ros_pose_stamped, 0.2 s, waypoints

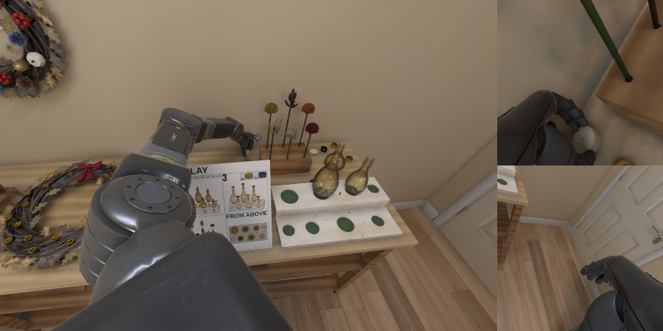R 301 -439 1085, 0 0 -100, 98 20 0, 96, tips 15 -12 123, 21 106 124, 4 106 125, -13 107 122, -28 104 102. L 481 659 822, 0 0 -100, -88 -48 0, 31, tips 15 -23 124, 23 -69 126, 7 -69 125, -10 -41 63, -21 -39 57. Base. Head 53 46. Camera 39 65 1482, 42 55 -72, 79 -61 0
right_pose: {position: {x: 0.3009, y: -0.4391, z: 1.0846}, orientation: {x: 0.633, y: 0.774, z: -0.001, w: 0.001}}
right_gripper: {position: 0.0960}
right_thumb: {thumb_x: 0.0151, thumb_y: -0.0121, thumb_z: 0.1231}
right_index: {index_x: 0.0211, index_y: 0.1057, index_z: 0.1242}
right_middle: {middle_x: 0.0040, middle_y: 0.1063, middle_z: 0.1253}
right_ring: {ring_x: -0.0125, ring_y: 0.1067, ring_z: 0.1216}
right_little: {little_x: -0.0281, little_y: 0.1044, little_z: 0.1022}
left_pose: {position: {x: 0.4814, y: 0.6590, z: 0.8225}, orientation: {x: 0.861, y: -0.508, z: -0.001, w: 0.002}}
left_gripper: {position: 0.0315}
left_thumb: {thumb_x: 0.0150, thumb_y: -0.0227, thumb_z: 0.1242}
left_index: {index_x: 0.0234, index_y: -0.0690, index_z: 0.1255}
left_middle: {middle_x: 0.0066, middle_y: -0.0693, middle_z: 0.1251}
left_ring: {ring_x: -0.0102, ring_y: -0.0406, ring_z: 0.0635}
left_little: {little_x: -0.0210, little_y: -0.0394, little_z: 0.0572}
base: {forward: 0.0000, left: 0.0000, turn_left: 0.000}
head: {pan: 0.919, tilt: 0.797}

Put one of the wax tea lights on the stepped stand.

right_pose: {position: {x: 0.3011, y: -0.4390, z: 1.0846}, orientation: {x: 0.633, y: 0.774, z: -0.001, w: 0.001}}
right_thumb: {thumb_x: 0.0149, thumb_y: -0.0120, thumb_z: 0.1231}
right_index: {index_x: 0.0211, index_y: 0.1056, index_z: 0.1243}
right_ring: {ring_x: -0.0126, ring_y: 0.1067, ring_z: 0.1216}
right_little: {little_x: -0.0282, little_y: 0.1043, little_z: 0.1022}
left_pose: {position: {x: 0.4815, y: 0.6590, z: 0.8224}, orientation: {x: 0.861, y: -0.508, z: -0.001, w: 0.002}}
left_gripper: {position: 0.0169}
left_thumb: {thumb_x: 0.0160, thumb_y: -0.0301, thumb_z: 0.1232}
left_index: {index_x: 0.0234, index_y: -0.0635, index_z: 0.1245}
left_middle: {middle_x: 0.0066, middle_y: -0.0648, middle_z: 0.1242}
left_ring: {ring_x: -0.0102, ring_y: -0.0407, ring_z: 0.0615}
left_little: {little_x: -0.0200, little_y: -0.0394, little_z: 0.0553}
base: {forward: 0.0000, left: 0.0001, turn_left: 0.000}
